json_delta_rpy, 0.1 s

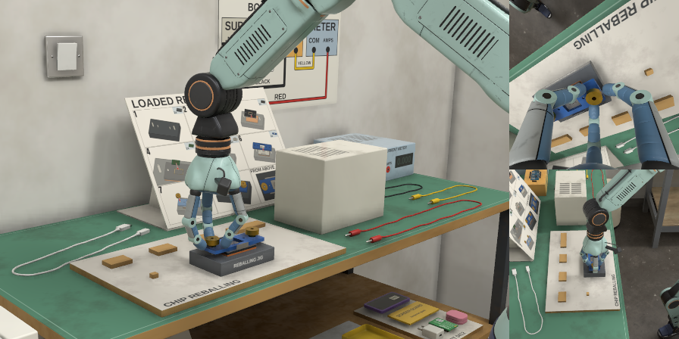R 553 -23 66, 0 0 -100, 98 22 0, 30, tips 0 -23 147, 20 12 146, -20 12 147. Camera -38 959 445, 45 -87 -22, -88 -47 2

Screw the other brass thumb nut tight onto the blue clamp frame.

{"arm": {"rotation": {"roll": 0.0, "pitch": 0.0, "yaw": 12.0}}}
